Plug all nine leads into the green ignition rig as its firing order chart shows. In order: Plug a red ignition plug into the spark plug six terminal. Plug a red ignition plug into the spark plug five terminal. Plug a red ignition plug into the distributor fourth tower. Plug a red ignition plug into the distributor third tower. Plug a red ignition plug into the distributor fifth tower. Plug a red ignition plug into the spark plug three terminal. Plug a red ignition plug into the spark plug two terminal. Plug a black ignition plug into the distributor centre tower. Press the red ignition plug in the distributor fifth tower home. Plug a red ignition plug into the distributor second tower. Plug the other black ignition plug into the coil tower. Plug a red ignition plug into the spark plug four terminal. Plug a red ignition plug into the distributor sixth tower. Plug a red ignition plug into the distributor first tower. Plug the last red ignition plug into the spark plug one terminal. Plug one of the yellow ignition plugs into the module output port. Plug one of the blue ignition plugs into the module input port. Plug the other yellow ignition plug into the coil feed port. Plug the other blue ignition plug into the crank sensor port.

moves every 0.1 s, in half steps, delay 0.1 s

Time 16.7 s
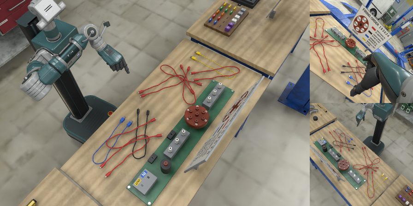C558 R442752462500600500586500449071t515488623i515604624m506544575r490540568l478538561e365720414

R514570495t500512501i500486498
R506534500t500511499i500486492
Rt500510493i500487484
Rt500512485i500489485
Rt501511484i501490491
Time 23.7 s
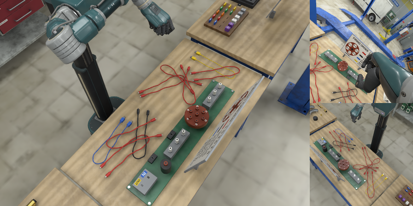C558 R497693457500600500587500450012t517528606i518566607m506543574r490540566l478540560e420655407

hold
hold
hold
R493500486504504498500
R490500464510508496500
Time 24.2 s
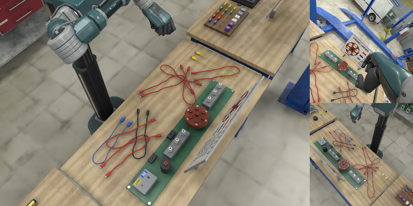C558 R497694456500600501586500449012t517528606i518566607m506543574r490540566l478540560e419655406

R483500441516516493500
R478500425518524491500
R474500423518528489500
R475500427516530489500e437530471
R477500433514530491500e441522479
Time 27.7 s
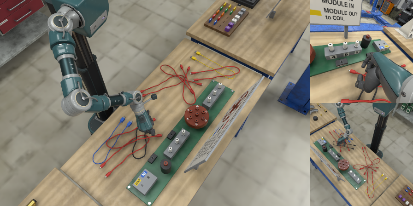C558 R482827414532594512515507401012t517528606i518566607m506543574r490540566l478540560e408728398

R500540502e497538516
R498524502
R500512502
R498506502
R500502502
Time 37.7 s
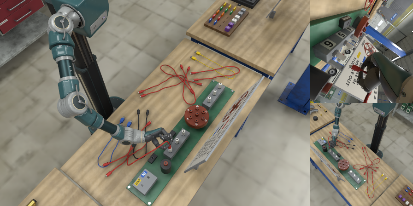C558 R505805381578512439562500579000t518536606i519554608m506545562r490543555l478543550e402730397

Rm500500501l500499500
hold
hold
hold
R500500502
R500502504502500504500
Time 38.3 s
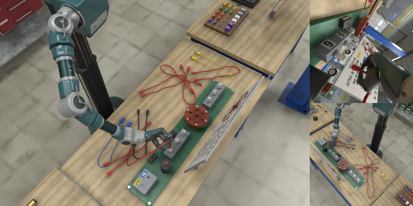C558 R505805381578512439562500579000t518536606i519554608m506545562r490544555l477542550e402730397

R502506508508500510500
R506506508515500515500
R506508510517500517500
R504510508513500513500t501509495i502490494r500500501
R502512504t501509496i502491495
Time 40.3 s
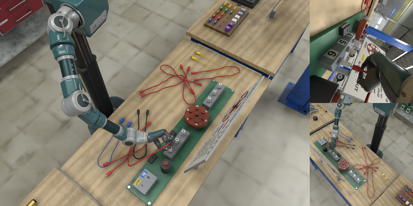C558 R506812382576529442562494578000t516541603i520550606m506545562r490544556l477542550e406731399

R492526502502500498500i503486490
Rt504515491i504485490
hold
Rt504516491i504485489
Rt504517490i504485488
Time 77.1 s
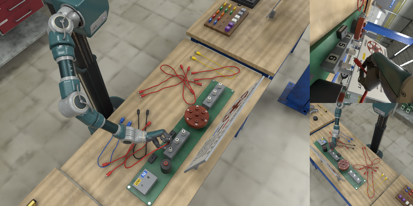C558 R503812383570539440569485571000t516541605i520549607m506545563r490544556l477542550e401730397

R489486517527522511500
R487492517527522511500
R489492517527522511500
R489496519528522509500
R489496519528522509500
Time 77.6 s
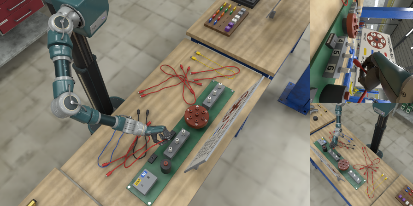C558 R500810386552560440584477549000t516541605i520549607m506545563r490544556l477542550e396727395

R489498519526522509500
R489496519526522509500
R487498519528522507500e506482494
R487498519528522505500
R489498517528522505500
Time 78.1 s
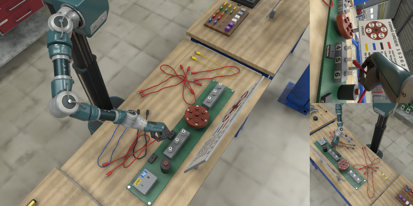C558 R496811391537577448593474527000t516541605i520549607m506545563r490544556l477542550e396724394

R489498519528522505500
R489498519528522503500
R489498519528522503500
R489498521530522503500
R489498521530522501500
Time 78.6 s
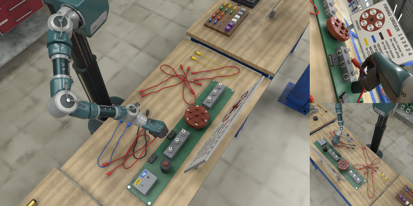C558 R493811396524591467596473497000t516541605i520549607m506545563r490544556l477542550e395721393

R489500521528522501500
R487500521528522501500
R487498521528524499500
R487498521528524497500
R489502521528522497500e494500500
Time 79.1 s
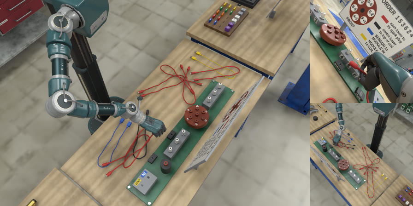C558 R490812401520597485593477472000t516541605i520549607m506545563r490544556l477542550e393721393

R489504523528522497500
R491508522526524497500
R489518523526524497500
R489532523528524497500
R489548523526524499500
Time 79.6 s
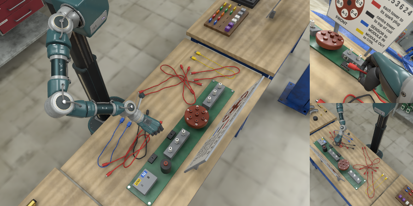C558 R487816408523597509582486445000t516541605i520549607m506545563r490544556l477542550e391725394

R491566520524522501500
R493582518522520503500e519548521
R495584514514514503500e525546523
R498572510508506504500
R498556506504502504500
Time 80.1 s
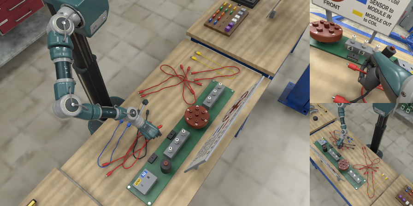C558 R485837412522595522573498432000t516541605i520549607m506545563r490544556l477542550e396737400

R498540504
R498524502500500502500
R498514502
hold
R500502504
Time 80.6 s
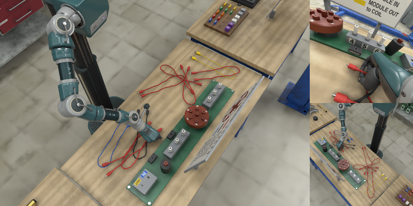C558 R485843413521595523573500432000t516541605i520549607m506545562r490544556l477542550e398741402

hold
hold
hold
hold
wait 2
Rt504515491i503487489m500500501r500499501l501500501
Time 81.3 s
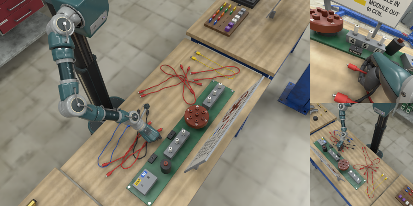C558 R485844413521595523573500432000t516541605i520549607m506545562r490544556l477542550e398741402

Rt503504496i501498495m500501504r500498504l502498502
Rt502492501i499512500m500500507r500498507l501497505
Rt501489501i498516501m500499507r500498508l501498508
Rt501486503m500499506
Rt501489502m500499507r500499503
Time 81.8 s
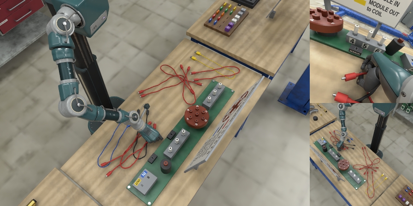C558 R485844413521595523573500432006t517533606i518562608m506544569r490541564l479539557e398741402

Rt500492501m500499508
Rt500495500r500500501
Rt500498500m499500500
Rt501500500m500500498
Rt501502500
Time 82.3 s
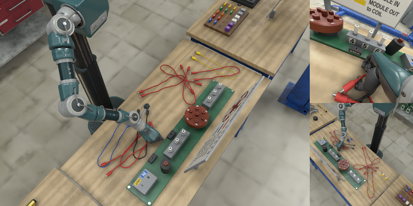C558 R485844413521595523573500432016t517523607i518566608m506543576r490540566l479539559e398741402

Rt500502499m500500499
Rt500503499
hold
R496490504t500502499
R494476506t500502499
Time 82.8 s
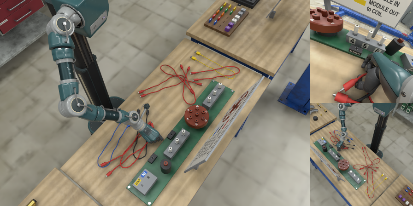C558 R485843413521595523573500432013t518526606i518566608m506543575r490540566l479539559e398741402

R492466508
R490464510t499502500
R490466510
R490468510e491476486
R494474508
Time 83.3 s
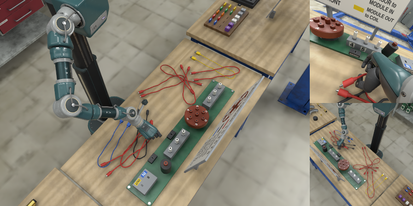C558 R483834415521595523573500432011t517528606i518566608m506543575r490540566l479539559e394735399

R498486506
R498494504
hold
Rt500500501
hold
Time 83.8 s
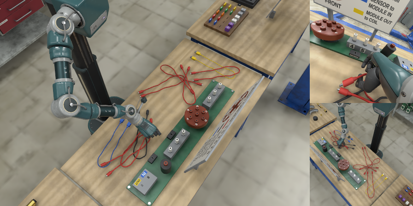C558 R482832415521595523573500432011t517529606i518566608m506543575r490540566l479539559e394734398

hold
Rt501499500
hold
R500506502t500494500i499505500
R504520500t499488500i499511499
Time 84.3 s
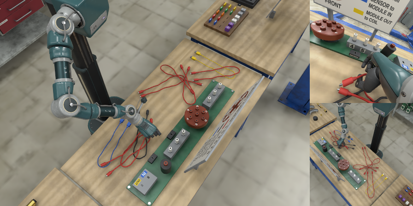C558 R482833415521595523573500432014t518526607i517567608m506543575r490540566l479539559e394734398

R506530498t497485504i497515505
R506532496t497483511i498517513
R506530496t499489513i499509512
R506528496
R502524498t499500503i500502502
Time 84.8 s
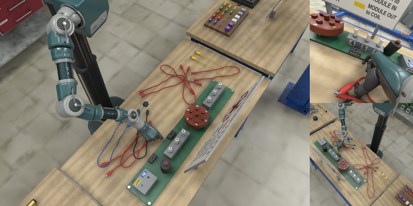C558 R484841413521595523573500432044t515505620i515586621m506543575r490540566l479539559e397740401

R500516500t499501501
Rt497502501
Rt497502501i500503501
R498516504
R496516506t496502500i500504501
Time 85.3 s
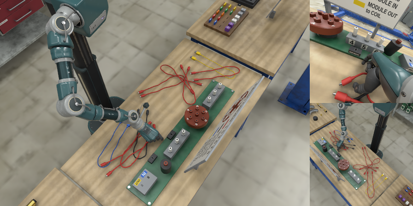C558 R484841413521595524573501432044t516505621i515586622m506543575r490540566l479539559e397740401

R492514508t495502500
R490512510t495502500i500504501
R491510512
R491510512t495500500
R489508513t495499500
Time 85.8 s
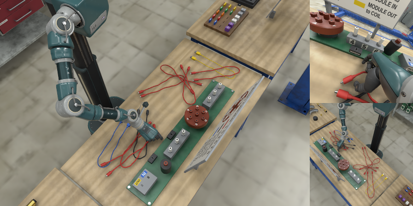C558 R484841414521595523573500432042t515510620i514591623m506543575r490540566l479539559e396740401

R489504513i501499500e496500500
R488502511t495496500i501498500e498498500
Ri501497500
Rt497495499i500498499
Rt498495499
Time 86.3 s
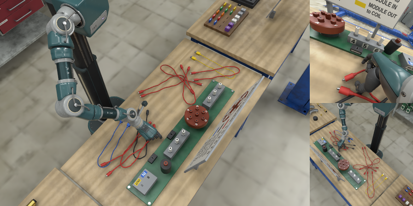C558 R482841415521595523573500432040t512511620i516588622m506543575r490540566l479539559e395739401

hold
R496498502t502500496i500495492
R496490504t504509488i501489486
R498480502t504511488i501489488
R500472502t503510492i501490494
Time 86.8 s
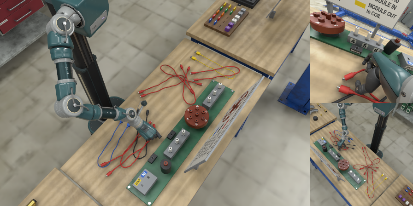C558 R482839416521595523573500432029t515517609i516577609m506543575r490540566l479539559e394738400

R498474504498494500500t502507497i501490499
R496482508496480502500t501509499i500494499
R494490508496472506500i501495500
R494494508496470506500t500500499i501496498m500500499r500500499
R494494508496468504500t500494500i500498500r500500499
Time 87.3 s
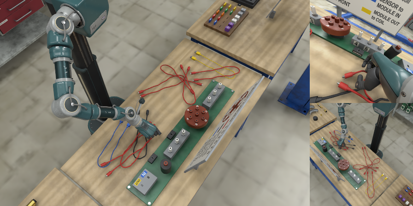C558 R481835416515596523583501444013t517527606i517568608m506543575r490540566l479539559e394734398

R494494508494468504500t500499500i500499500r500500501
R494494508494470506500t501503500r500500501
R494494510496470506500m500500501
R494494510496468506500t500504498i501495498m500500499r500500499l500500499
R492494510494468506500t500509497i501490496m500500497r500500497l500500498
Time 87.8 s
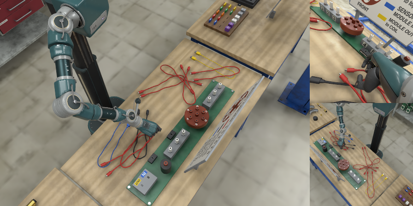C558 R479834418504598522595503470013t518527606i518566607m506543574r490540566l479539559e399727396

R494494508494470506500t500501500i500499500m500501500r500500499l500500501
R494494508496472504500t500498502i499505502m500500502r500500501l500500501
R496494508496478504500
R496496506498488502500m500500501
hold
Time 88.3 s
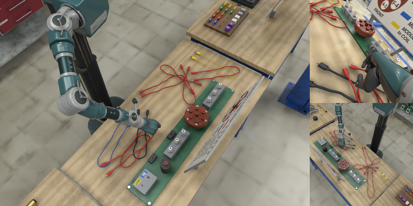C558 R477833420495598517600506494012t517528607i517566608m506543574r490540566l479539560e407719394

hold
hold
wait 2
R520518503498498500500
R536536504
R528542505498500502500
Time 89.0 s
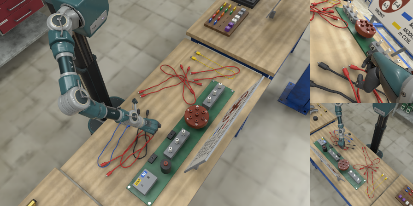C558 R480835420495598517600506495012t517528607i517566608m506544574r490540566l479539560e412722397

R510534502
R498526500
R496518500
R500510502
R500504504
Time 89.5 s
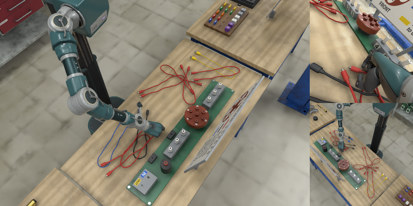C558 R482843420494598516600507495012t517528607i517566608m506544574r490540566l479539560e414728400

hold
hold
R498500504t500503500i500497500
R498502504t500505500i500495500
R500500504
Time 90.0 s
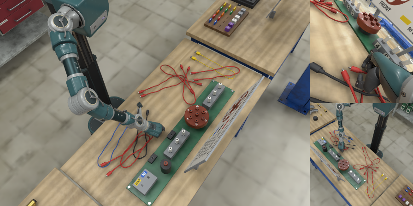C558 R482844420494598516600507495010t517530607i517565608m506543574r490540566l479539560e413729400

Ri501495500
Ri501495500
Rt500501500i500495500
Rt500502500i500495500
Rt500503500i500495500
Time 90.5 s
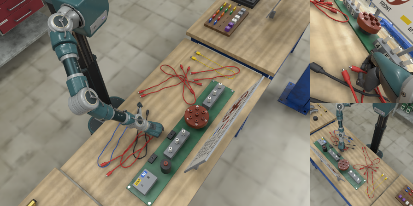C558 R483844420494598516600507495003t517533607i518558608m506543574r490540566l479539560e414729400

Rt500504500i500495500
Rt500499499i500499499
Rt501507496i502493496m500500499r500500499l500500499
Rt502514492i503486491m500500497r500500497l501500497
Rt503519489i504483488
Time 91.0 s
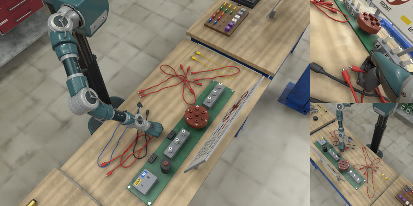C558 R483844420494598516600507495000t517535606i520554608m506543574r490540565l478539559e414729400

Rm500500497r500500497l501501497
Rm500500497r500500497l501500497
Rm500500497l500500498
Rm500500497r500500497l500500498
R498488504m500500497l500500498
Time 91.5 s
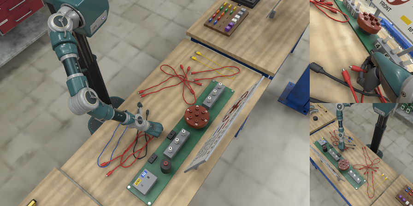C558 R483844420494598516600507495000t518537605i519553607m506544569r490540561l479539555e413729400

R498474504m500500497r500501497l500501498
R498456502498500498500
R498440500498500496500m500500497l500501498e487452479
R500416498496496492500m500501498r500501499e483440475
R502400496494492490500e475426473
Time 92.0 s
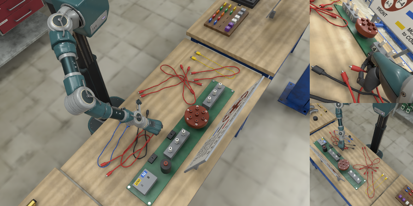C558 R482833420496599515600505495000t518537605i519553607m506544564r490541557l479541552e410718395

R502396492487488489500e469424475
R503402486483486487500m500501499r499501499l500501500e469432481
R507416482477484485500
R509430482473482485500
R509448482471482487500e470482493
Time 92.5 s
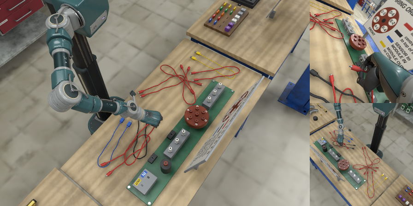C558 R484808415508600499599492508000t518537605i519553607m506545563r490542556l478542551e401702390

R511462479469484487500e470500495
R511476479469484485500e470516497
R511484477469484485500e476520499
R509492480469486485500e480526501
R511494479467488486500e478528501
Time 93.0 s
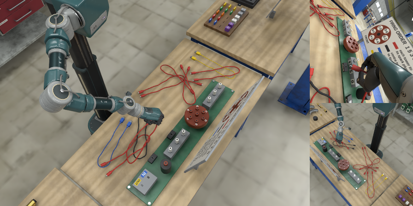C558 R487800408521595476596485525000t518537605i519553607m506545563r490542556l478542551e396703390

R511498481467488486500e484532503
R511498481467488484500e484530503
R511500479469488483500
R513498477469488483500
R513498479467486484500
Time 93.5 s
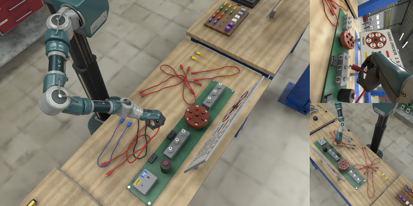C558 R492799400540578452589481542000t518537605i519553607m506545563r490542556l478542551e391713390

R513498479467486484500
R515498479469486483500
R515498477469486481500
R515500477469486481500e506524508
R515500477469486483500
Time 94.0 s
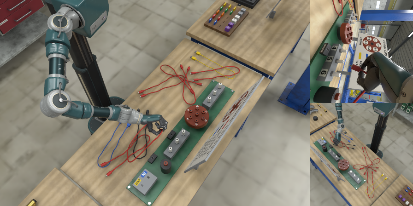C558 R496798394556556439580482557000t518537605i519553607m506545563r490542556l478542551e390719392

R517498479469486483500
R519500479469486481500
R519504477469484483500
R519506477469484485500
R517512479473486487500
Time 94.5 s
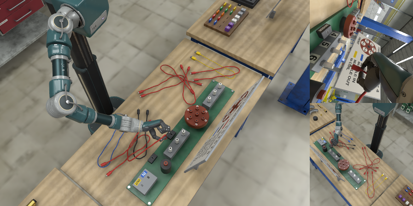C558 R502798387571528435569488571000t518537605i519553607m506545563r490542556l478542551e394724394

R515516483478488491500
R512520489482492499500
R508520494488496503500
R504516498494498504500
R502510502
